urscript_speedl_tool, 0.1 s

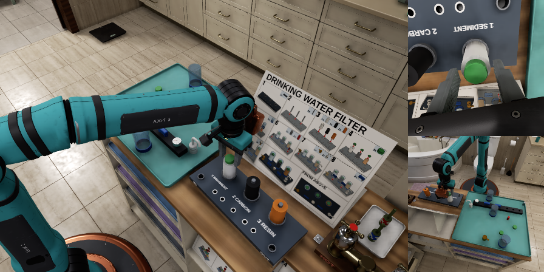R 57 718 563, 0 100 0, -73 0 68, 46. Camera 844, -2 74 67, 100 3 0

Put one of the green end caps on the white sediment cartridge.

speedl(in_tool([-0.002, 0.004, -0.025, 0.00, 0.00, 0.00]), a=5)
rq_move(149)
